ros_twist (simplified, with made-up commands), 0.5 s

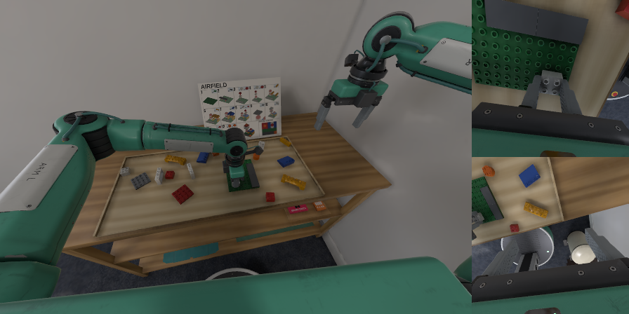R 495 -343 299, 0 0 -100, 0 -100 0, 110. L 505 -39 35, 0 0 -100, -100 -8 0, 30. Base. Camera 134 -9 569, 68 -6 -73, -9 -100 0

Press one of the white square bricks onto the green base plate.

right_twist: {linear: {x: 0.000, y: 0.000, z: 0.000}, angular: {x: 0.00, y: 0.00, z: 0.00}}
right_gripper: {position: 0.110}
left_twist: {linear: {x: -0.001, y: -0.002, z: -0.020}, angular: {x: 0.00, y: 0.00, z: 0.00}}
left_gripper: {position: 0.020}
cmd_vel: {linear: {x: 0.000, y: 0.000}, angular: {z: 0.000}}
